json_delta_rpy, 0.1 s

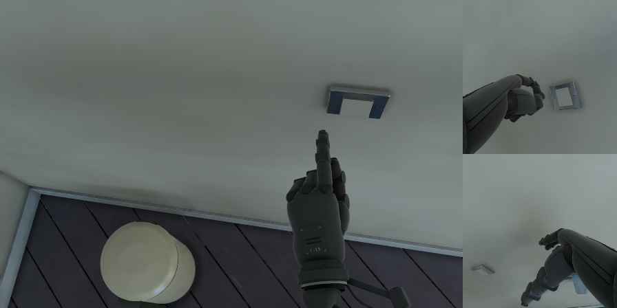R 570 -187 1315, 18 83 -53, 95 -28 -12, 96, tips 17 -13 122, 29 106 124, 6 107 125, -18 107 121. L 573 229 1198, 79 -5 -60, -56 -44 -70, 0, tips 35 -77 94, 30 -111 120, 6 -40 65, -13 -38 59. Camera 364 259 1897, 30 16 -94, 17 -98 -11

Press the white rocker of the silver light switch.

{"left": {"position": {"x": 8.1, "y": -9.9, "z": -15.8}, "rotation": {"roll": 1.8, "pitch": -0.1, "yaw": -0.6}}}
